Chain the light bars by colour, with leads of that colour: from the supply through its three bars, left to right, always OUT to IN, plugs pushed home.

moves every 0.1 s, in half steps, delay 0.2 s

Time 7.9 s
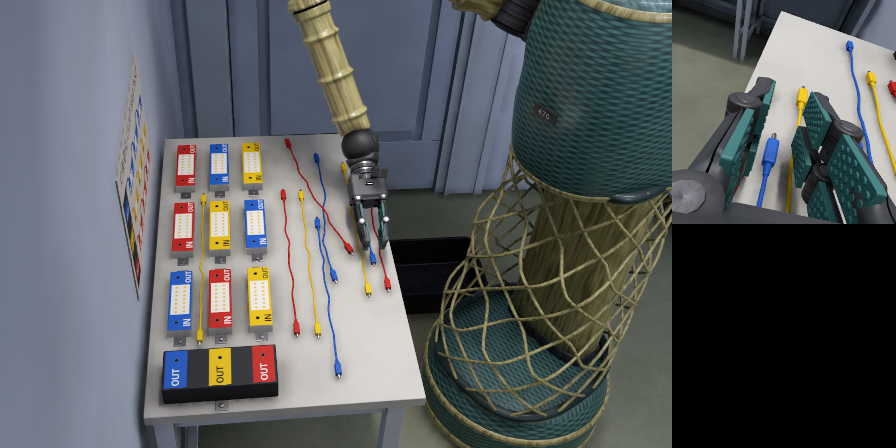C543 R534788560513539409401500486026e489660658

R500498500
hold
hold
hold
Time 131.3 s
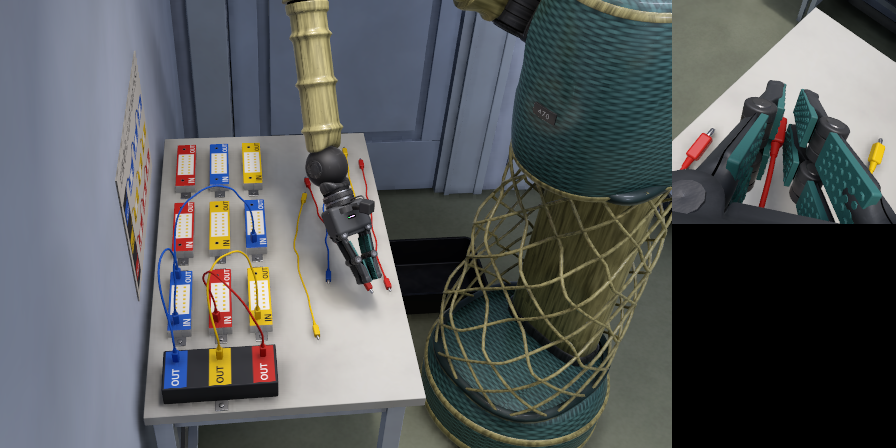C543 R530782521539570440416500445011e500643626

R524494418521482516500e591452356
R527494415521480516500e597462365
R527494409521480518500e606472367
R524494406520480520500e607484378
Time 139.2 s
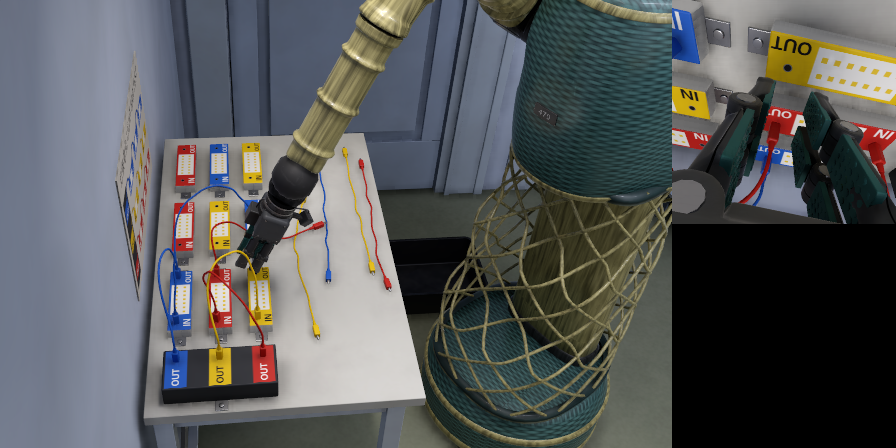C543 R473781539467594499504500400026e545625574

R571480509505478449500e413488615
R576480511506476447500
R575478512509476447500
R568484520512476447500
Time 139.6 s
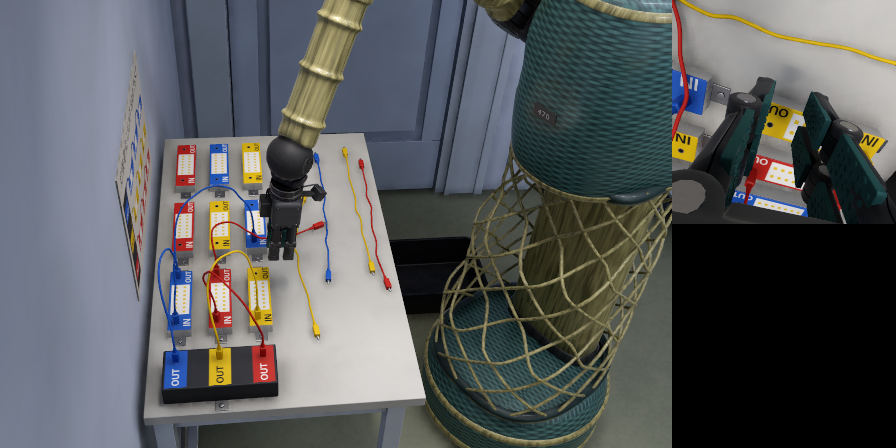C543 R488776541502600501520500402026e528621597

R563492531515476447500
R551500548518476449500
R534508564521476449500
R515516571522478450500
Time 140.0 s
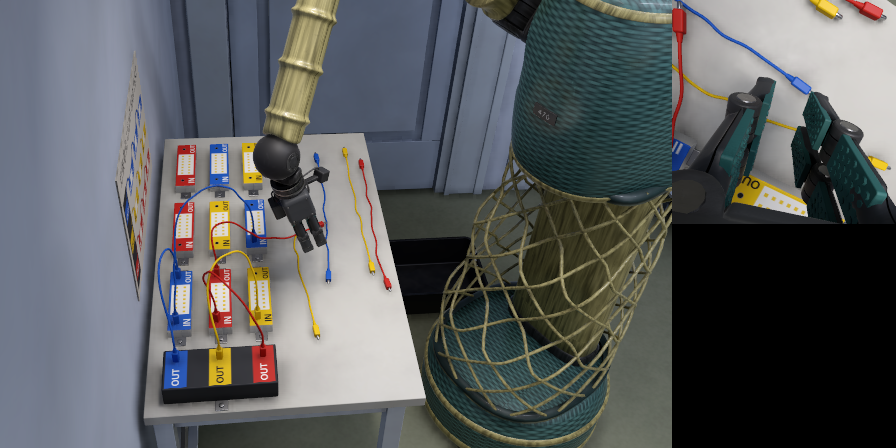C543 R501774549537592515538500407026e515629609

R501520575524476452500
R494522574527476454500
R494524574528476456500e462592485
R495532575527478460500e468590485
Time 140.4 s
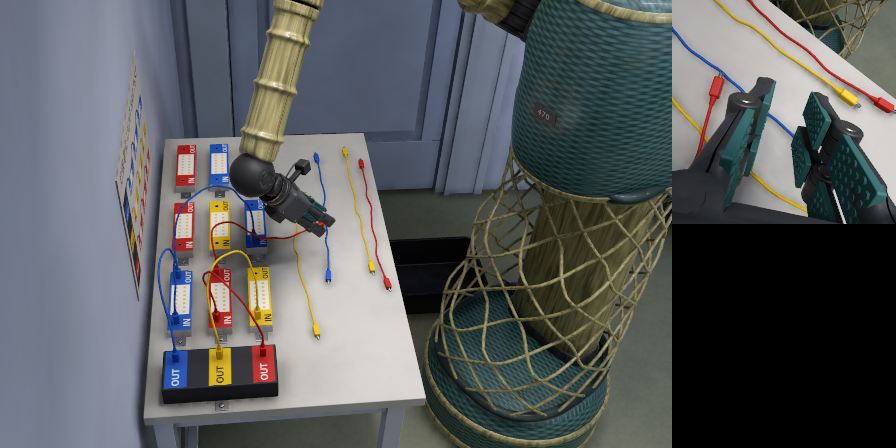C543 R502777564560570538553500415026e504645610

R494542580526482467500e473584485
R497546564520488477500
R501544535509494489500
R502530515
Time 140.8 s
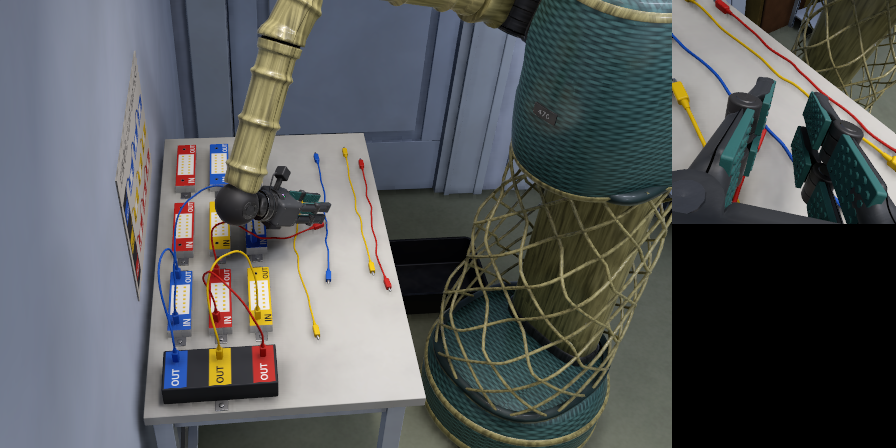C543 R501785580569546556564500423026e499662608

R500514506
hold
R502500501
hold
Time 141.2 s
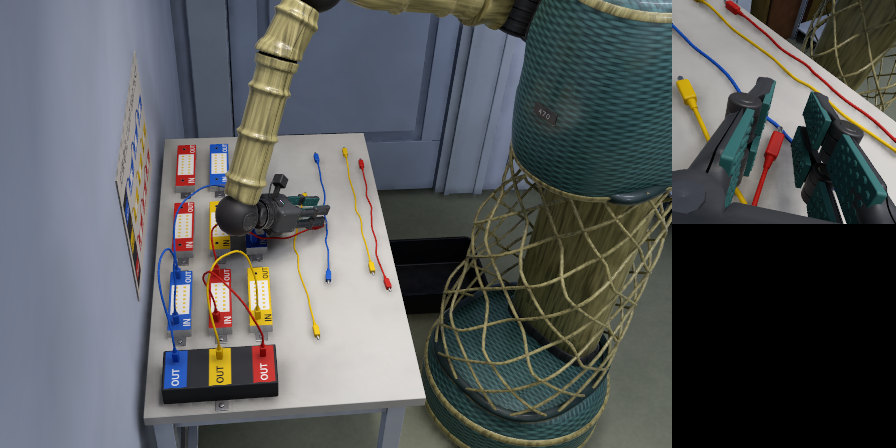C543 R501789582569544558564500423026e498665607

hold
hold
hold
hold
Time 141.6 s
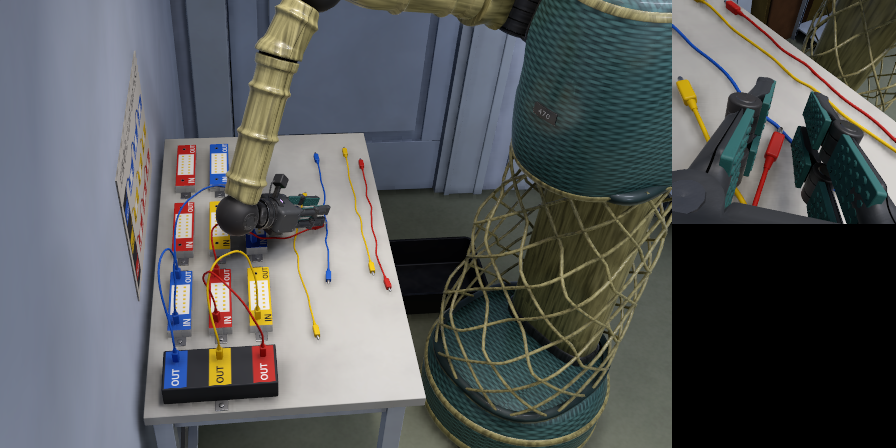C543 R501789582569544558564500423026e498665607

R500504497500502500500
R500508497500504500500
R501512498500504500500
R501512498500504500500
R501512498500504500500
R500510500
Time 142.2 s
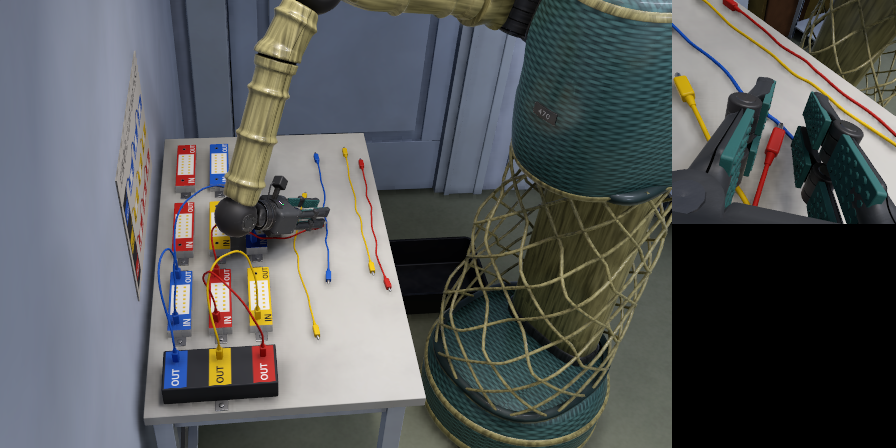C543 R501791581570544556563500422026e497667607

R500510500
R500510500
R501510498
hold
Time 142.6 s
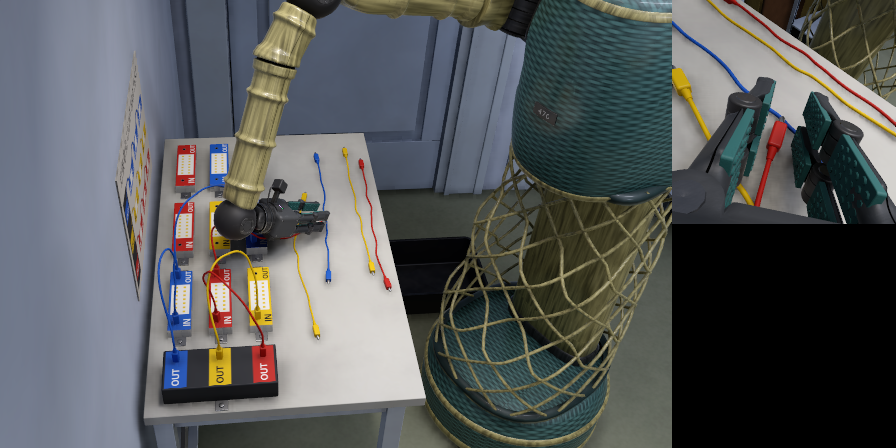C543 R501794581571544555561500421026e497669607

hold
hold
R502500501
hold
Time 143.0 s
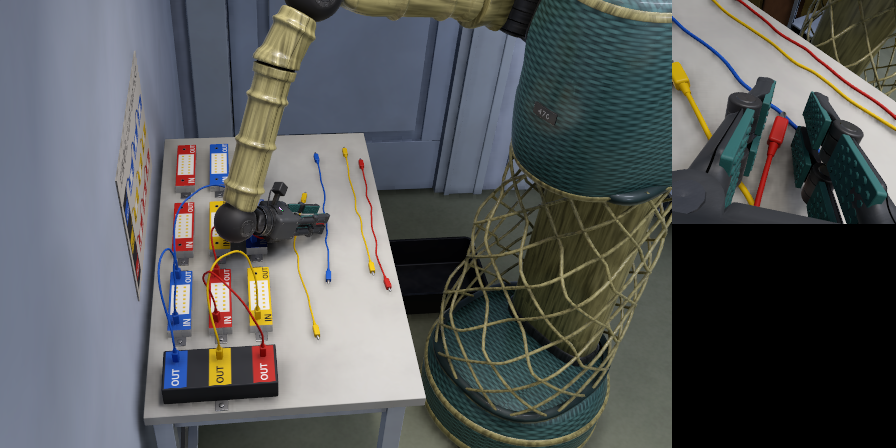C543 R501795581571544555561500421026e497670607

R500500500500500500474
hold
hold
hold
hold
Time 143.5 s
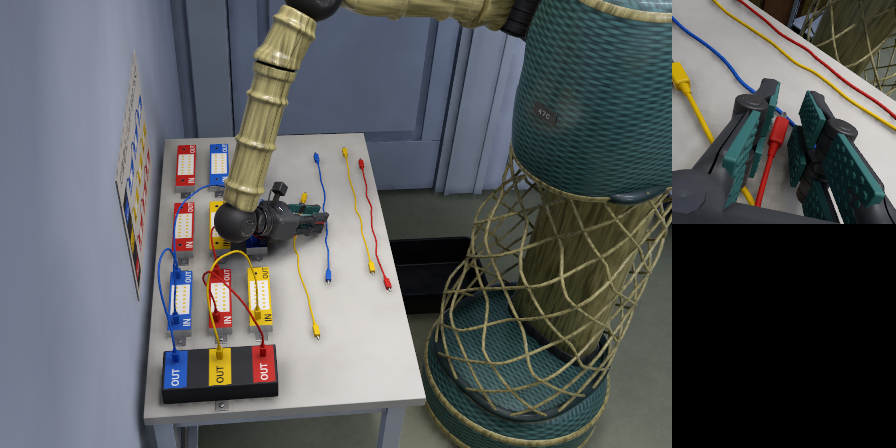C543 R501795581571544555561500421011e497670607

hold
R500476500
R499456502499500504500
R496454505484496521500
R498462509471490536500e520390547
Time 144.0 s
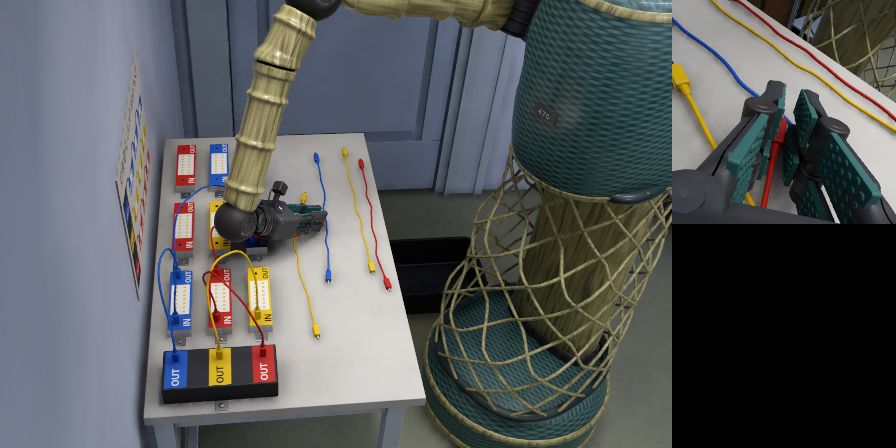C543 R501792581571545555561500421011e498665608

R496468510465486543500e527380558
R495476512460486545500
R492482512459486544500
R489484512459486541500
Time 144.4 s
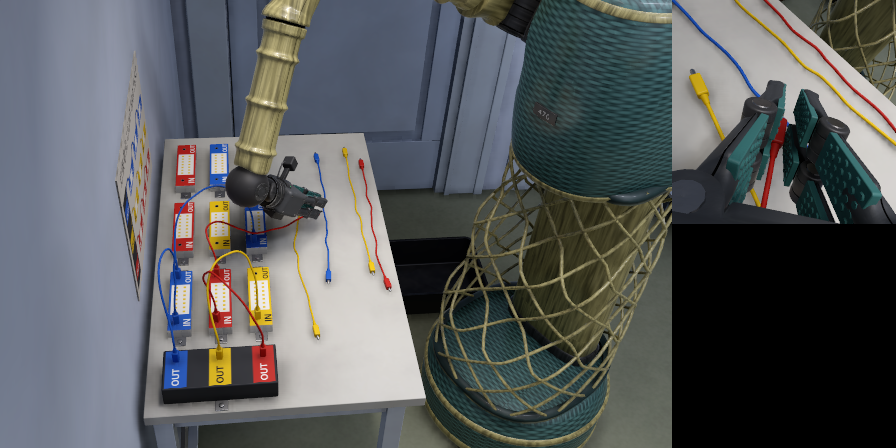C543 R500785583551572547567500426011e503641619

R485486514459486541500
R485490514456486541500
R484494512454488540500
R481496513456488538500
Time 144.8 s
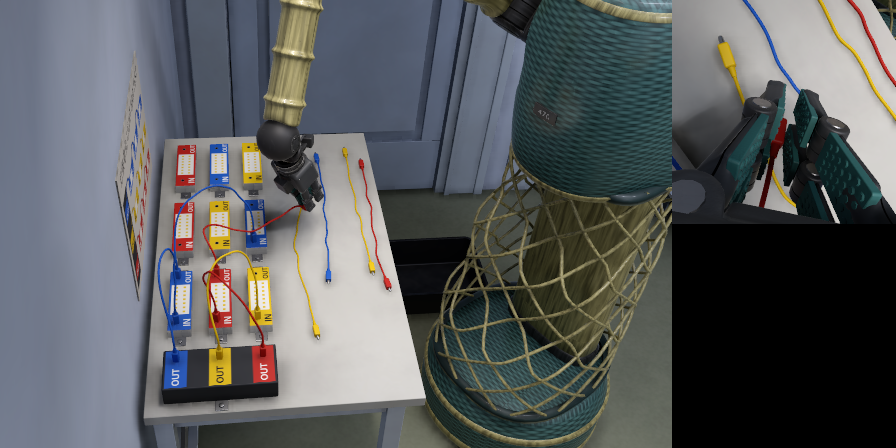C543 R497782587521595524575500434011e511622631

R481498510460488534500e540454497
R482502505464488529500e539466465
R482504505463490527500e546476420
R478504504462490525500e535494411
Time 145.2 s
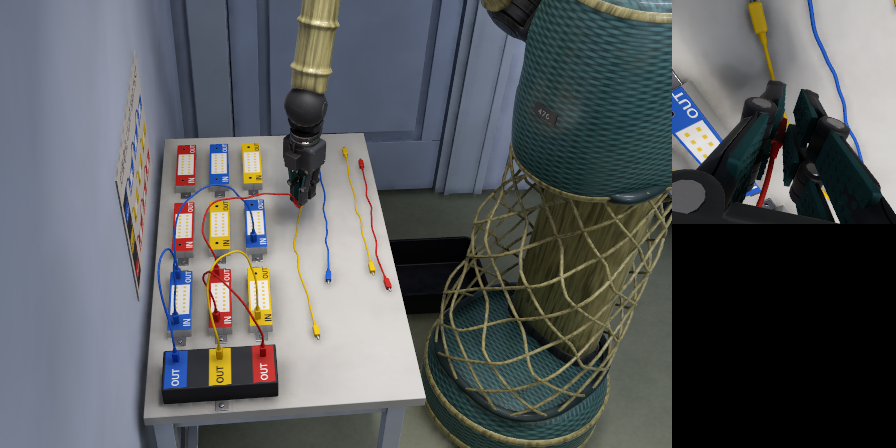C543 R493782589491599488581500442011e520612631

R465502504463490527500e510512443
R429498502476494519500e478520510
R394494497491498508500e453522581
R382496492
